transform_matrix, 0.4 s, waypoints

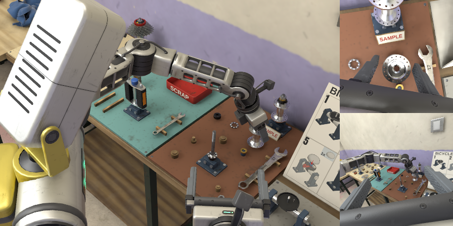R 372 -93 391, 25 97 -8, 97 -24 3, 110. L 606 344 61, 37 8 -93, 22 -98 0, 69. Base. Camera 188 -624 1035, 11 74 -66, 99 -16 -1
right matrix: -0.009 0.969 0.246 0.372 0.087 -0.244 0.966 -0.093 0.996 0.030 -0.082 0.391; gripper: 0.110
left matrix: 0.904 0.219 0.367 0.606 0.203 -0.976 0.082 0.344 0.376 0.001 -0.927 0.061; gripper: 0.069
base: 0.000 0.000 0.000

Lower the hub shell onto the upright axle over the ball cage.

right matrix: -0.009 0.969 0.246 0.373 0.087 -0.244 0.966 -0.093 0.996 0.030 -0.082 0.391
left matrix: 0.904 0.219 0.368 0.607 0.203 -0.976 0.082 0.344 0.377 0.001 -0.926 0.062; gripper: 0.045
